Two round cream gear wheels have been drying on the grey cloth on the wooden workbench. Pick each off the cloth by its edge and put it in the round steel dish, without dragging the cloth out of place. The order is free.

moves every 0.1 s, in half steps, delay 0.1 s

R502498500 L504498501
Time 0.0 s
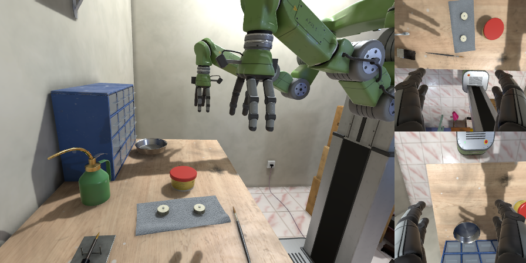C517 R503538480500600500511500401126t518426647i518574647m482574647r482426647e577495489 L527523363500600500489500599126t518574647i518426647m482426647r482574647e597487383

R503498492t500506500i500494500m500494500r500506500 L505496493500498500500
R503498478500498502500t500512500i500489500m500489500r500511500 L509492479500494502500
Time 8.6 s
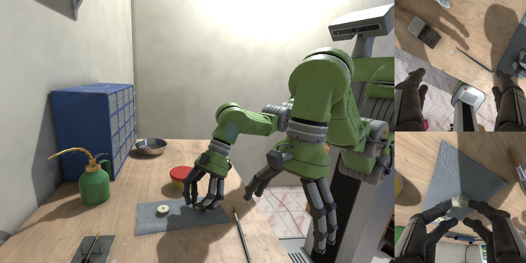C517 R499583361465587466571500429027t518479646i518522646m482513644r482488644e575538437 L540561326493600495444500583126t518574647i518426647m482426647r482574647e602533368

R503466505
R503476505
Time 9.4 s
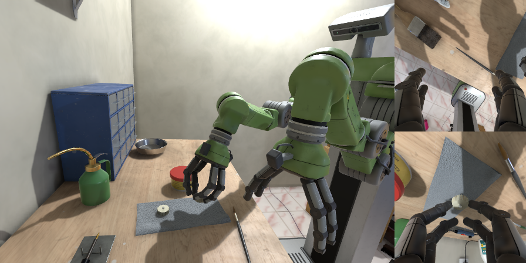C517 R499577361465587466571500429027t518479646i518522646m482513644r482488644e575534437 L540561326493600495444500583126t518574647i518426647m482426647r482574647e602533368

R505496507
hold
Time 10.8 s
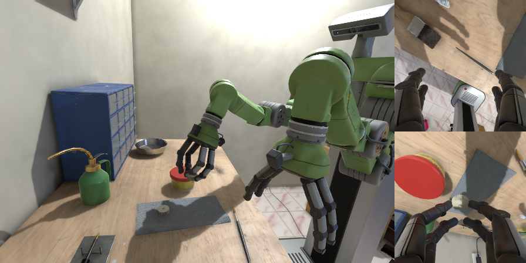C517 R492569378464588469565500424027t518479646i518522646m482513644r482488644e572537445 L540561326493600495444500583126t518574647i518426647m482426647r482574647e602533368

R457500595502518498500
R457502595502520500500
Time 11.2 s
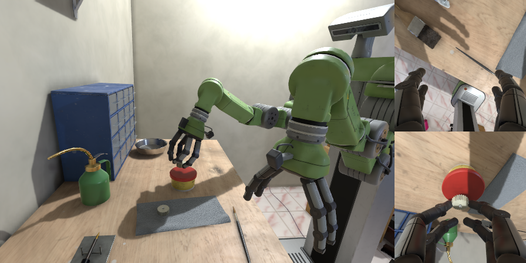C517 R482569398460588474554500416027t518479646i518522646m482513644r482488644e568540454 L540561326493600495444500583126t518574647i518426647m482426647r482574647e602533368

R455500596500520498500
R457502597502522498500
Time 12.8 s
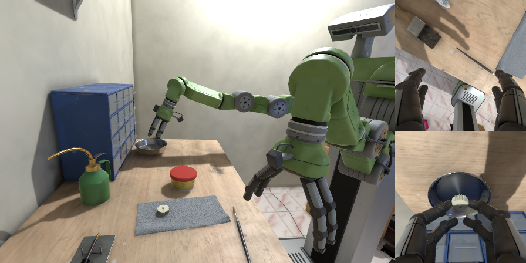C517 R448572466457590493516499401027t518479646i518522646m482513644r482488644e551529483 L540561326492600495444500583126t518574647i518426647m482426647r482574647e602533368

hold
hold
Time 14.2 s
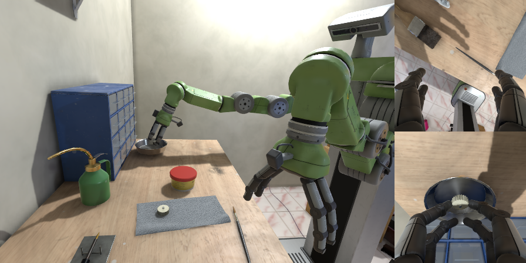C517 R448579466457590494515501401027t518479646i518522646m482513644r482488644e551531482 L540561326493600495444500583126t518574647i518426647m482426647r482574647e602533368

R506518503
R504510503
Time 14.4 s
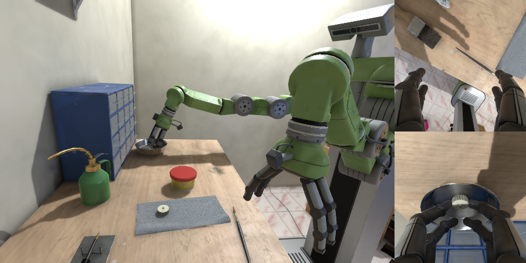C517 R448582466457590494515501401027t518479646i518522646m482513644r482488644e551534482 L540561326493600495444500583126t518574647i518426647m482426647r482574647e602533368

R504504503
hold
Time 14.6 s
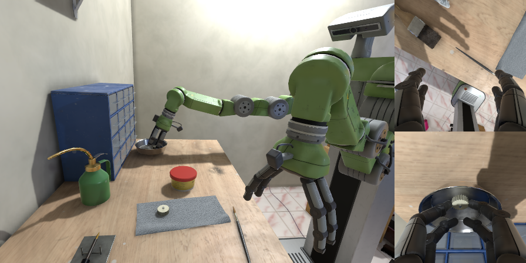C517 R448583466457590494515501401027t518479646i518522646m482513644r482488644e551534482 L540561326493600495444500583126t518574647i518426647m482426647r482574647e602533368

hold
Rt500503499i500495499
Rt500501500i500499500
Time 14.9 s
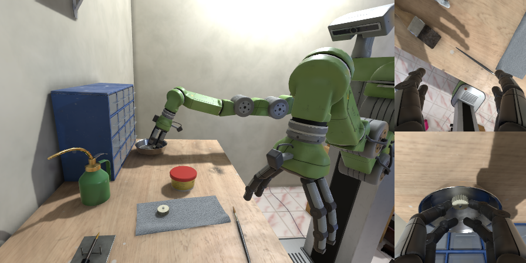C517 R448583466457590494515500401027t518479646i518522646m482513644r482488644e551535482 L540561326493600495444500583126t518574647i518426647m482426647r482574647e602533368

Rt500499500i500501500m500501500r500499500
Rt500499500i500502500m500502500r500498500
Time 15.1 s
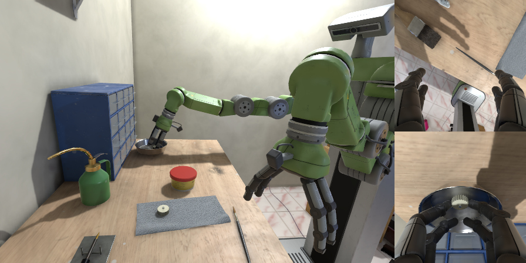C517 R448583466457590494515500401029t518478647i518522647m482513644r482488644e551534482 L540561326493600495444500583126t518574647i518426647m482426647r482574647e602533368

Rt500498500i500503500m500503500r500497500
Rt500497499i500504500m500504500r500496500
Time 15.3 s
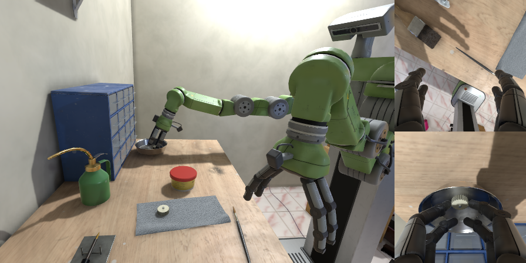C517 R448583466457590494515500401030t518477647i518523646m482514644r482487644e551535482 L540561326493600495444500583126t518574647i518426647m482426647r482574647e602533368

Rt500491499i500510500m500512501r500487501
Rt500492500i500511500m500513502r500487502
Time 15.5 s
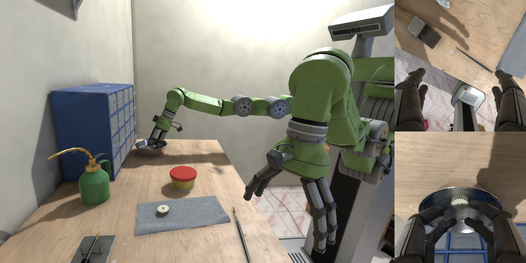C517 R448584466457590494515501401036t518473646i518525646m482518644r482483644e551535482 L540561326493600495444500583126t518574647i518426647m482426647r482574647e602533368

Rt500496500i500511500m500511502r500488502
Ri500508500
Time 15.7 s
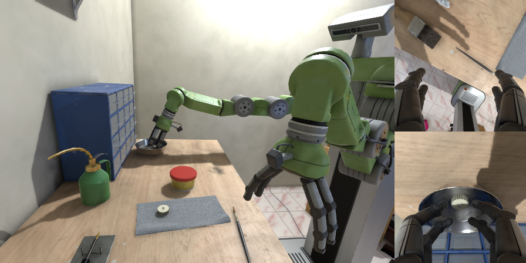C517 R448584466457590494515500401046t518469646i518531646m482525645r482475646e551535482 L540561326493600495444500583126t518574647i518426647m482426647r482574647e602533368

R504490501i500505501m500503501
R504476501t500501500
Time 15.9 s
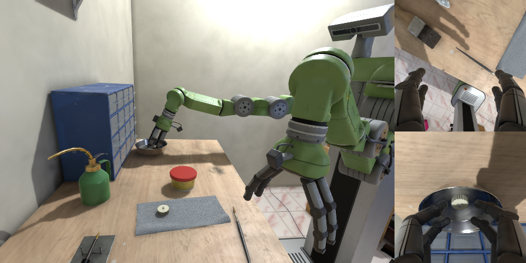C517 R448584466457590494515500401050t518469646i518535646m482528646r482472646e551535482 L540561326493600495444500583126t518574647i518426647m482426647r482574647e602533368

R507458495i500498500r500499500
R511442483500498502500i500494500
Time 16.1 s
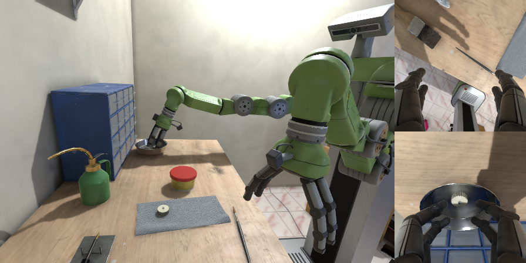C517 R448581466457590494515501401051t518470646i518537647m482529647r482471646e551533482 L540561326493600495444500583126t518574647i518426647m482426647r482574647e602533368

R516440460497496504500i500493500
R523450433497496506500
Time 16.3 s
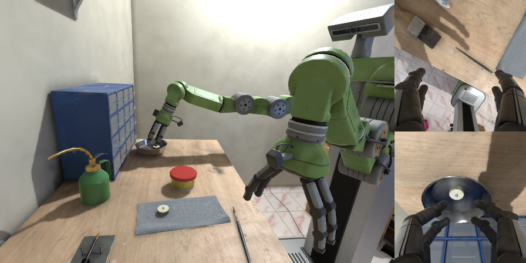C517 R449574463456590493516500401048t518470646i518533647m482529647r482471646e551532481 L540561326493600495444500583126t518574647i518426647m482426647r482574647e602533368

R528468411497494508500
R530482399496492510500
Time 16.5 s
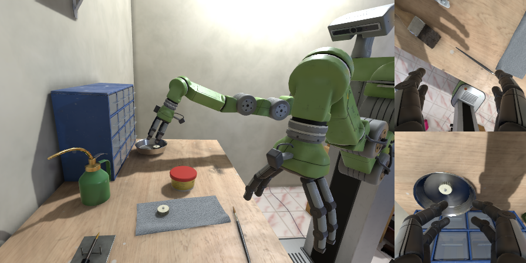C517 R451570455455589491518500402044t518470646i518530647m482529647r482471646e552532478 L540561326493600495444500583126t518574647i518426647m482426647r482574647e602533368

R530492397496490512500
R530496397496488512500
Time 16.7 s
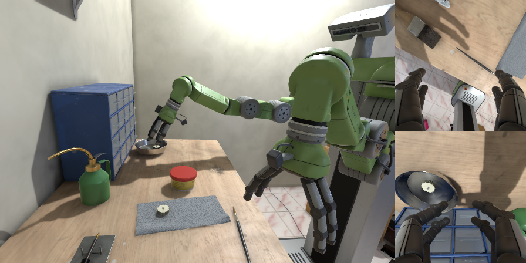C517 R454569444452587489521499402044t518470646i518530647m482529647r482471646e555535474 L540561326493600495444500583126t518574647i518426647m482426647r482574647e602533368

R532498400494488513500
R532498400494488515500
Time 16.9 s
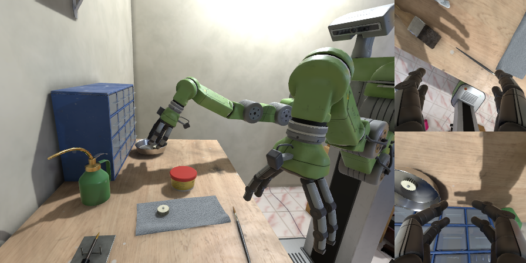C517 R457568430448584485526499403044t518470646i518530647m482529647r482471646e559540467 L540561326493600495444500583126t518574647i518426647m482426647r482574647e602533368

R532498398494486515500
R532498398494486515500
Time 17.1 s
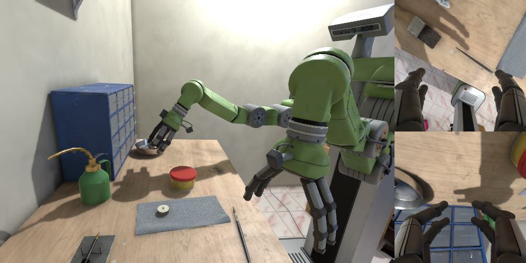C517 R459568422444581482529498404044t518470646i518530647m482529647r482471646e560542464 L540561326493600495444500583126t518574647i518426647m482426647r482574647e602533368

R530500399494486515500
R530500399494486515500
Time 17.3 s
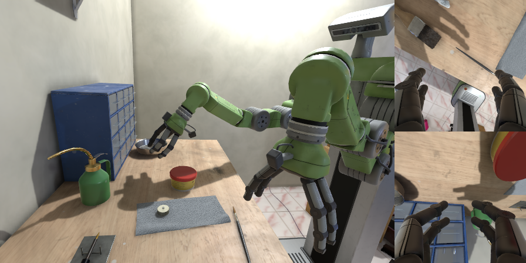C517 R462568411441578477534498406044t518470646i518530647m482529647r482471646e563545460 L540561326493600495444500583126t518574647i518426647m482426647r482574647e602533368

R532498398494488515500
R532496400494488515500
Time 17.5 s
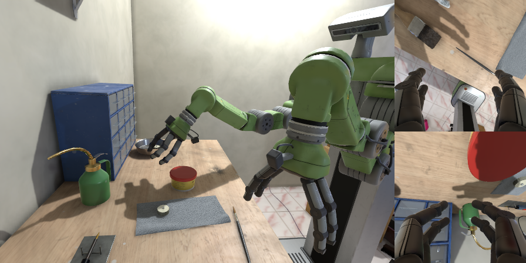C517 R465568400439574473539498408044t518470646i518530647m482529647r482471646e566547456 L540561326493600495444500583126t518574647i518426647m482426647r482574647e602533368

R532498400494488515500
R530498399494488513500
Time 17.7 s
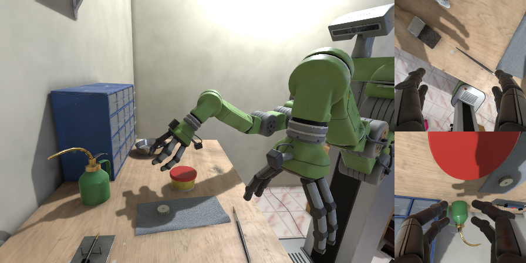C517 R468568389436570469543499410044t518470646i518530647m482529647r482471646e568548451 L540561326493600495444500583126t518574647i518426647m482426647r482574647e602533368

R530506399494488511500
R529510401494490511500
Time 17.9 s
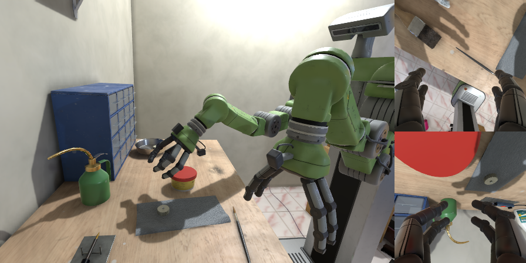C517 R471568378434567465546499411044t518470646i518530647m482529647r482471646e570547447 L540561326493600495444500583126t518574647i518426647m482426647r482574647e602533368

R527522417496492510500
R522532439497494508500
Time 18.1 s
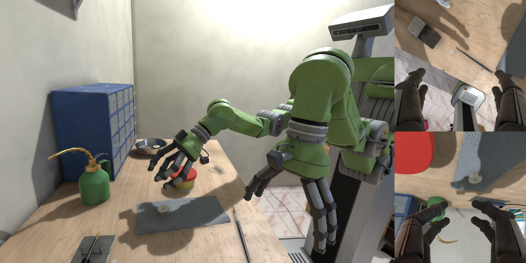C517 R474570367433564462549500413044t518470646i518530647m482529647r482471646e572545443 L540561326493600495444500583126t518574647i518426647m482426647r482574647e602533368

R514540464497496506500
R506538487
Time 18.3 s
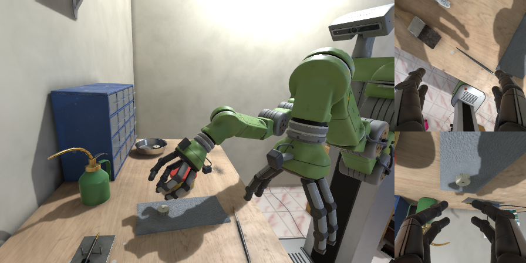C517 R475573361433562460551500414044t518470646i518530647m482529647r482471646e574543439 L540561326492600495444500583126t518574647i518426647m482426647r482574647e602533368

R502524500
hold
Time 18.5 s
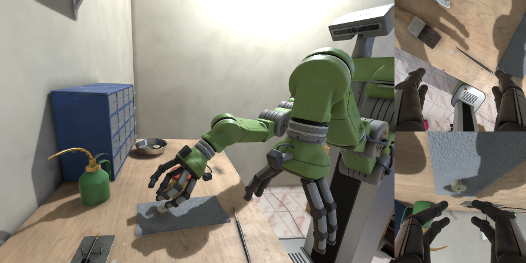C517 R475578360432561460551500414044t518470646i518530647m482529647r482471646e574544439 L540561326493600495444500583126t518574647i518426647m482426647r482574647e602533368

R503502505
hold
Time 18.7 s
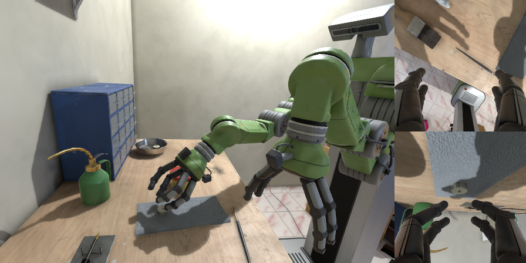C517 R475578360432561460551500414044t518470646i518530647m482529647r482471646e574544439 L540561326493600495444500583126t518574647i518426647m482426647r482574647e602533368

hold
hold
hold
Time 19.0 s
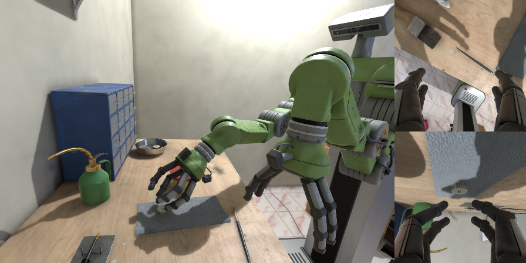C517 R475578360432561459551500414044t518470646i518530647m482529647r482471646e574544439 L540561326493600495444500583126t518574647i518426647m482426647r482574647e602533368

R503496507
hold
hold
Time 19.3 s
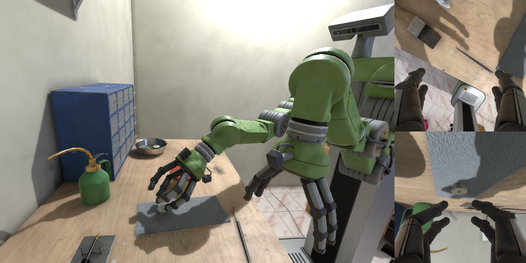C517 R475578360432561459551500414044t518470646i518530647m482529647r482471646e574544439 L540561326493600495444500583126t518574647i518426647m482426647r482574647e602533368

hold
R503508505
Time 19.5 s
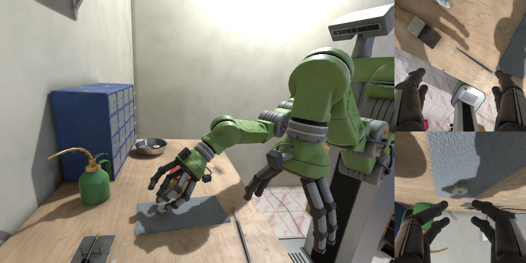C517 R475578360432561460551500414044t518470646i518530647m482529647r482471646e574544439 L540561326493600495444500583126t518574647i518426647m482426647r482574647e602533368

R503520505
R503528505
